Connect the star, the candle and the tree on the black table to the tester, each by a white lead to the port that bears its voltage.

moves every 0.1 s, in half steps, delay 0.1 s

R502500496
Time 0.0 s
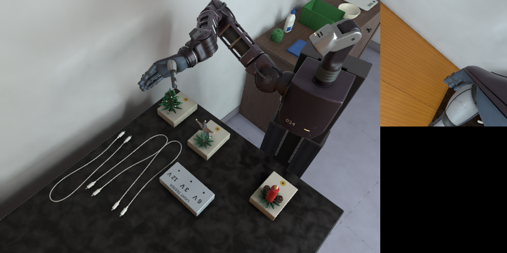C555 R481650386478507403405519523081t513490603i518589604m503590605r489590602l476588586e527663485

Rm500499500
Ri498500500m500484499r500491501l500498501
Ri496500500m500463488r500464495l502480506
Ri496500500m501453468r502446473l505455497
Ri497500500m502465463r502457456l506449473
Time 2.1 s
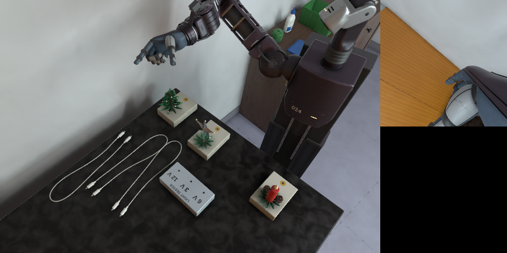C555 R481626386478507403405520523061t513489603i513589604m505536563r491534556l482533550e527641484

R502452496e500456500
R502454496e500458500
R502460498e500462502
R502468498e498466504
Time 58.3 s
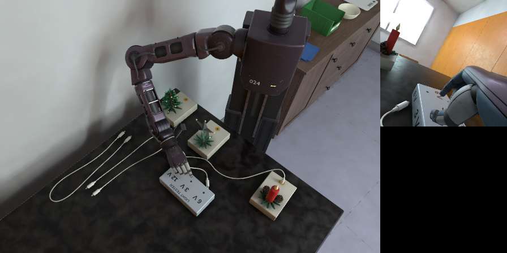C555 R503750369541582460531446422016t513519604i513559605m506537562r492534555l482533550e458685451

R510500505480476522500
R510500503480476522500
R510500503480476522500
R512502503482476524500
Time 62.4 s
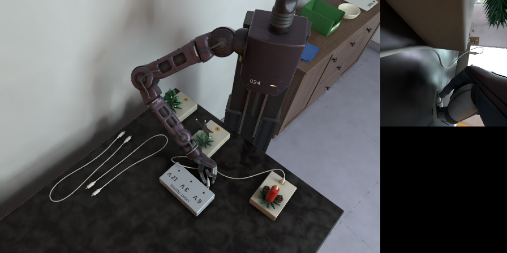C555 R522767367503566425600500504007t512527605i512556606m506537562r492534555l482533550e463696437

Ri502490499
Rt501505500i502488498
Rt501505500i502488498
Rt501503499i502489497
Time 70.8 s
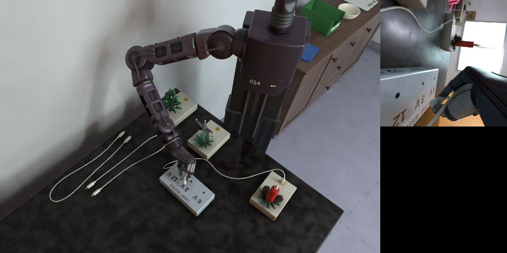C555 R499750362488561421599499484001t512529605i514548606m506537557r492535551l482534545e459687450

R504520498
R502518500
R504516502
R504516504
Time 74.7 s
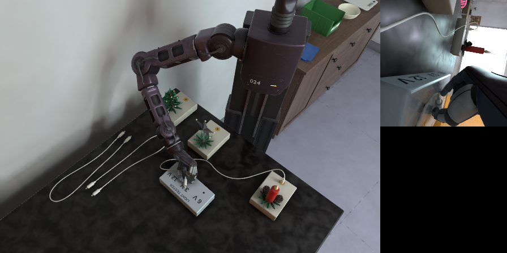C555 R500757363488560421599499485012t512524604i512560605m505537560r492534553l483533548e462694452

Rl500500499
R500504496500500502500
hold
hold
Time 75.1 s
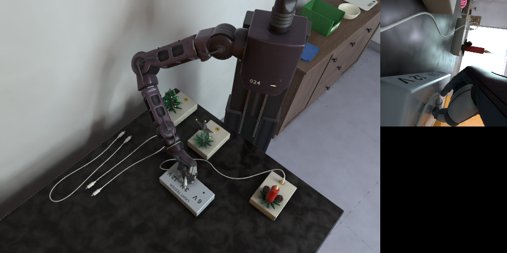C555 R500757363488560421599500485011t512524604i512559605m505537559r492534553l482533547e462694452

Rt501505499i501494499r500500499
Rt501508498i501491498m500500498r500500498l500501498
Ri502490498
Rt502506499m500500497r500500498
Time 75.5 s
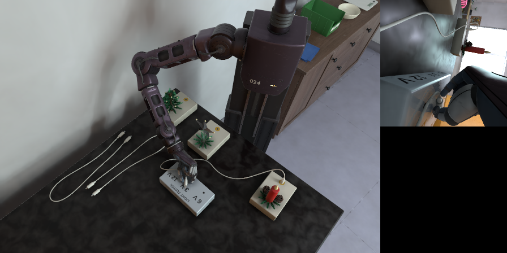C555 R500757363488560421599500485004t512530602i512557604m505537557r492534551l482534546e462694452

Rr500500498l500500498
Ri501492499m500500498r500500498
Rt500502499m500500498r500500498l500501498
Rt500503499i501492498r500501498
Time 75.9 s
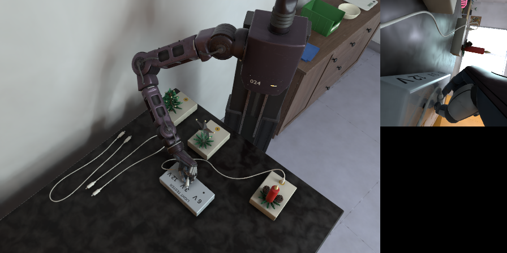C555 R500757363488560421599500485001t513532602i513555605m505537555r492534549l482534544e462694452

Rt501504499i502491498m500501498
R498502498
R498500498r499501499
hold
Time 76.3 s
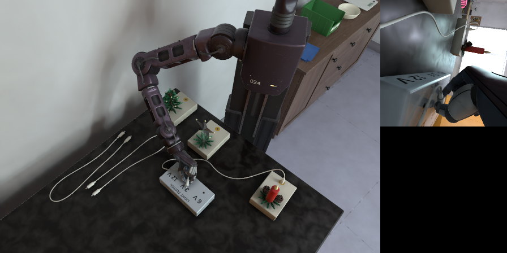C555 R500757363488560421599500485000t513533602i513555605m505537553r492535547l482535543e462694452

hold
Rt500504499i501491497
R498490500
R500464500i501491498
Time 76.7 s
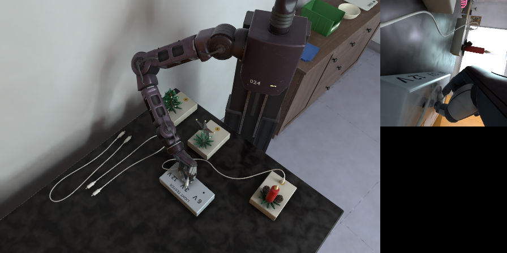C555 R500756363488560421599500485001t513532603i513553604m505537553r491536547l482535543e462693452

R502444498502504496500t500502499i500496499
R502442496509510485500t500501500i500499500m500500501r500500501
R503454494514516475500t500501500m500500503r500499502l500499501
R501468492517520473500l501499502
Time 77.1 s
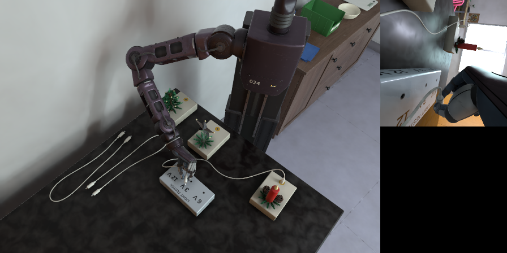C555 R499747363488564424598494480002t513531603i513553605m505537553r491536547l482535543e458683450

R501478492517522471500m500500503r500499502
R501484492515522471500
R501488494515520471500r500500501l500500501
R501490494515520471500
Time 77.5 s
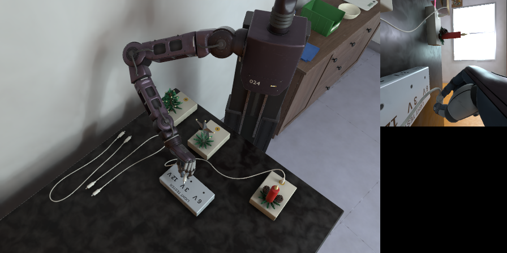C555 R499743362491574433591478464002t513531603i513554605m505537556r491535550l482534545e457681450

R501492492515522471500
R501494492515522471500
R501494492515522471500
R501496494515522471500
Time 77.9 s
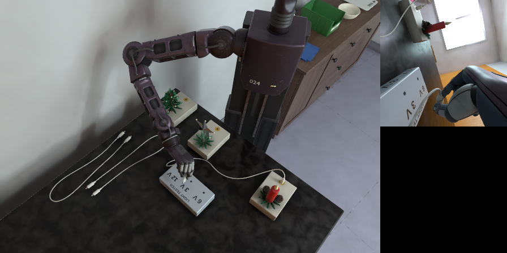C555 R499742361499582443577464447002t513531603i513554605m505537556r491535550l482534545e457681450

R500496496515522471500
R498496496513522471500
R500498496513522473500
R500498496515522473500t500502499
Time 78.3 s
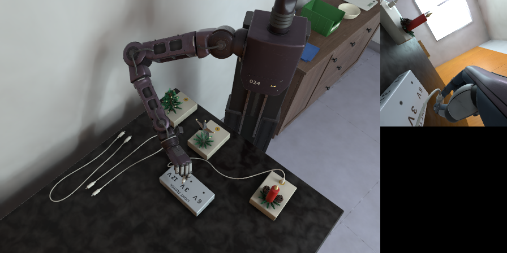C555 R498742360507586450561457434002t513531603i513554605m505537556r491535550l482534545e457682451

R502498496515522473500
R500496496515524473500
R502496496513524471500
R500496498513524471500
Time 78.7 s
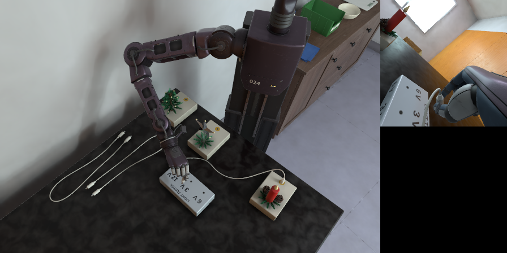C555 R498741360516589457541454421002t513531603i513554605m505537556r491535550l482534545e458683451

R500498500515524473500
R502496500515524473500
R502496498515524473500e498494500
R504498500515524473500
